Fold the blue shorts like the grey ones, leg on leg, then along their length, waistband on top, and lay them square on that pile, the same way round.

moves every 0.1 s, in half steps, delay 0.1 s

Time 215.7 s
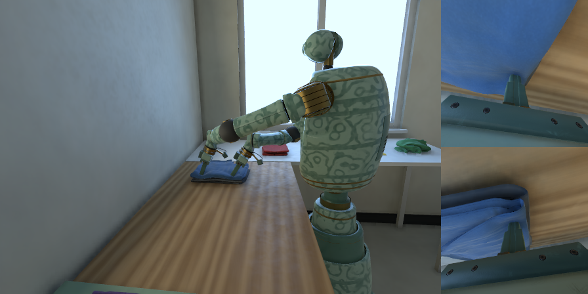C515 R506622553447584509483499401000e595580589 L467622560463593506483500401000e505550489

R500444500 L500444500
R504446501500500500516 L505446497500500500516
R513450515499500494500e493486515 L515448485502500498500
R523452527499500487529e495482523 L526448473507500497526
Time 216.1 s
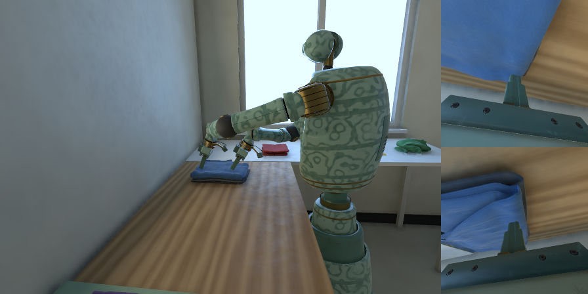C515 R507611553448585508483499401016e593578591 L467611559463593507483501401016e501544485

R527452534499500484500 L530450465509500498500
R529454537498500481516 L532450464511500498515
R529454537498500481500 L532450464509500498500
R529454537497500483515 L534450466509500498516
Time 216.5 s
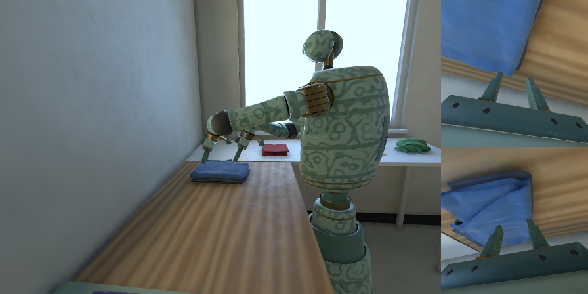C515 R512601561458590507483499401048e592574596 L473600552464592513483508402047e498539472

R531454539497500483500 L534450464509500498500
R529456537497500483516 L532452464509500498516
R524458532497500483500 L529454467508500493500
R520460529497500483515 L527458471508502490515
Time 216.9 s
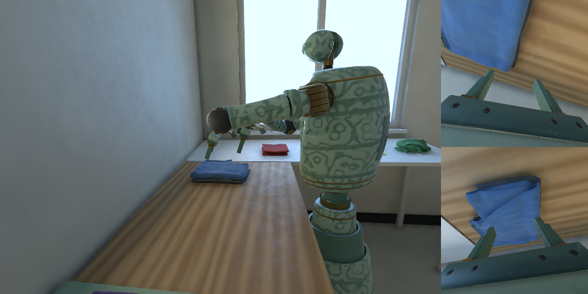C515 R518592567467594505483499401079e592570601 L479591545465592519483513402079e496536463

R517462528495500483500 L526460473506502489500
R517462526495500483516 L524458472506502489516
R517462526495500483500 L524458472506502489500
R517462526495500483500 L526460473508502490500
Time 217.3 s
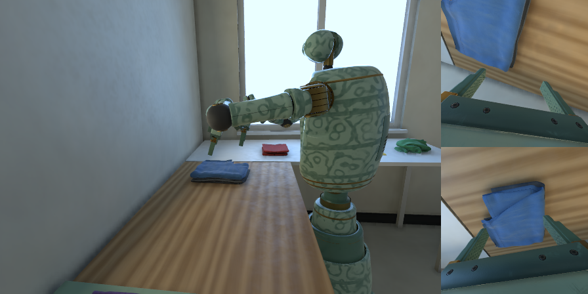C515 R522584573479598502483498401110e589560608 L485582539472593524483520404110e496531453

R517462526495500485500e496438536 L526460473508502490500
R517464526495500485500 L524462472506502489500
R511476517 L516474483504502493500
hold
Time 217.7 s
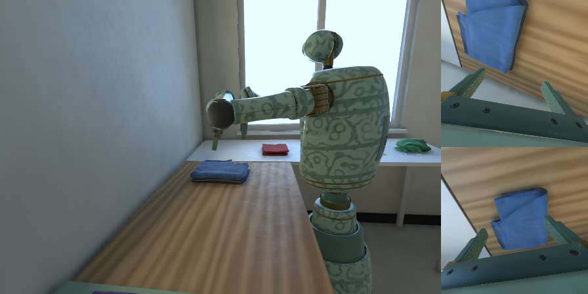C515 R525576579491600499482497402110e588548615 L490573533479593530483527405110e498528445

hold
hold
hold
hold
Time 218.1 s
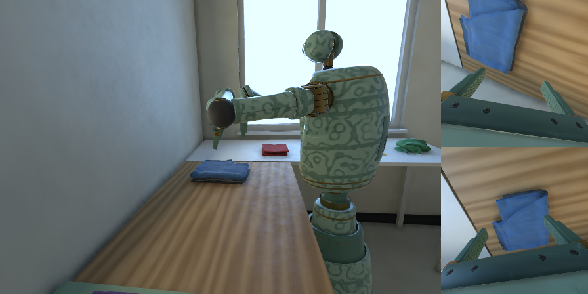C515 R526575580492600498482497402110e588546616 L491572533481593530483527405110e498527444

hold
hold
hold
hold
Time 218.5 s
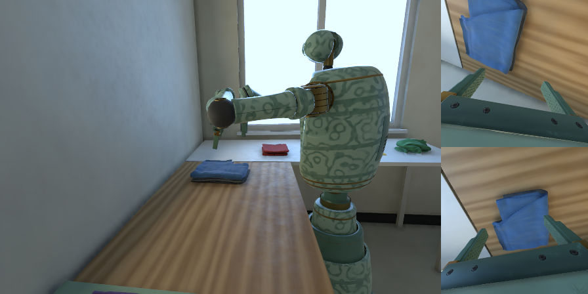C515 R526575580492600498482497402110e588546616 L491572533481593530483527405110e498527444

hold
hold
hold
hold
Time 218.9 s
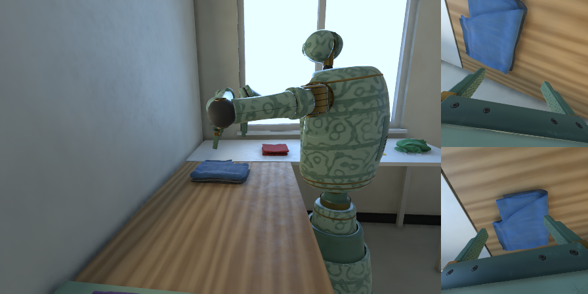C515 R526575580492600498482497402110e588546616 L491572533481593530483527405110e498527444

done
